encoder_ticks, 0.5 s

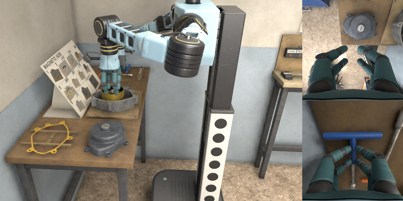R joints 32 60 -40 64 -113 76 89, 460 -524 864, -1 -3 -100, 7 100 -3, 6, tips 19 -10 131, 19 12 131, -19 12 131, -19 -10 131. L joints 134 87 -126 132 -83 95 -45, 346 316 1108, 0 0 -100, 0 -100 0, 23, tips 18 20 131, 19 -19 131, -19 -20 131, -19 20 131. Torso joints 797. Base. Camera 157 1164 1520, 5 -88 -47, -100 -6 0
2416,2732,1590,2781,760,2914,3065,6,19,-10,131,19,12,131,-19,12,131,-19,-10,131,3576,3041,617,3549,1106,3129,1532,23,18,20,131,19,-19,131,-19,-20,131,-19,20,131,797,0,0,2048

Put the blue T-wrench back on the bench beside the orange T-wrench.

2417,2719,1585,2762,754,2901,3060,0,19,4,124,19,-11,119,-19,-10,120,-19,11,119,3575,3038,616,3548,1107,3127,1532,23,18,19,131,19,-20,131,-19,-20,131,-19,20,131,797,0,0,2048
